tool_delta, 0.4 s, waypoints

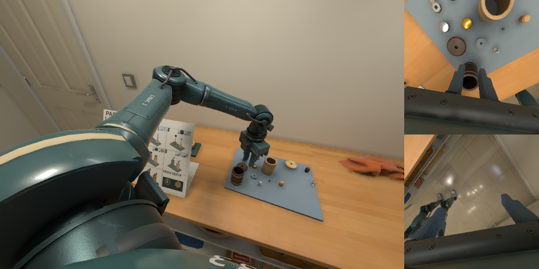R 636 188 -239, 0 100 0, 68 0 -73, 110. L 190 447 415, 0 100 0, 38 0 -92, 26. Base. Head 47 37. Camera 1442, 0 60 80, 100 0 0

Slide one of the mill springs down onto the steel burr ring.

R500500501500500500500 L532560546500499490500 B500500500 E500500
